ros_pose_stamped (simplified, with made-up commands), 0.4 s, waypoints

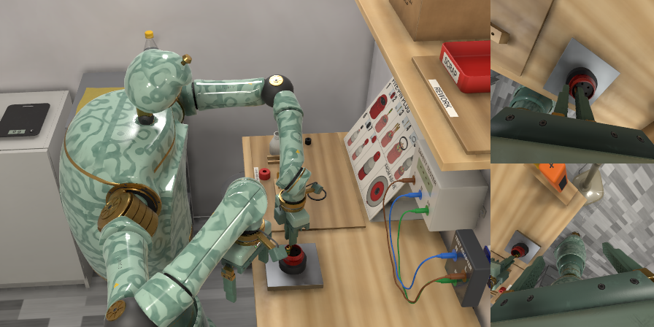R 331 -333 312, 0 0 -100, -50 -87 0, 110. L 428 -19 99, 0 -1 -100, 44 -90 1, 13. Base. Camera 386 -1090 1216, -6 78 -63, 100 6 -2
right_pose: {position: {x: 0.3314, y: -0.3334, z: 0.3124}, orientation: {x: -0.966, y: 0.260, z: -0.001, w: 0.001}}
right_gripper: {position: 0.1100}
left_pose: {position: {x: 0.4278, y: -0.0189, z: 0.0988}, orientation: {x: 0.974, y: 0.227, z: -0.001, w: 0.007}}
left_gripper: {position: 0.0135}
base: {forward: 0.0000, left: 0.0000, turn_left: 0.000}

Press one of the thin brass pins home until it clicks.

right_pose: {position: {x: 0.3337, y: -0.3340, z: 0.3119}, orientation: {x: -0.966, y: 0.260, z: 0.000, w: 0.001}}
left_pose: {position: {x: 0.4295, y: -0.0194, z: 0.0974}, orientation: {x: 0.974, y: 0.225, z: -0.003, w: 0.002}}
left_gripper: {position: 0.0139}
base: {forward: 0.0003, left: 0.0000, turn_left: 0.000}
